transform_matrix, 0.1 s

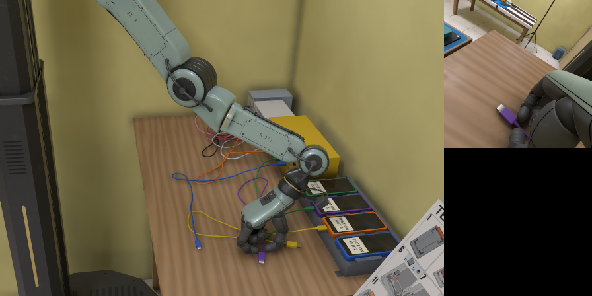R 454 -344 -2, 2 -11 -99, -100 1 -2, 4, tips 22 40 129, 24 74 131, 8 52 89, -13 49 80. Base. Camera 127 -1262 830, 20 85 -49, 98 -20 5
matrix: -0.011 -1.000 0.017 0.454 -0.994 0.009 -0.112 -0.344 0.112 -0.018 -0.994 -0.002; gripper: 0.004; thumb: 0.022 0.040 0.129; index: 0.024 0.074 0.131; middle: 0.008 0.052 0.089; ring: -0.013 0.049 0.080
base: 0.000 0.000 0.000

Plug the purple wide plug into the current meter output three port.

matrix: -0.010 -1.000 0.018 0.454 -0.994 0.008 -0.112 -0.344 0.112 -0.019 -0.994 -0.002; gripper: 0.001; thumb: 0.022 0.043 0.129; index: 0.024 0.070 0.131; middle: 0.008 0.052 0.090
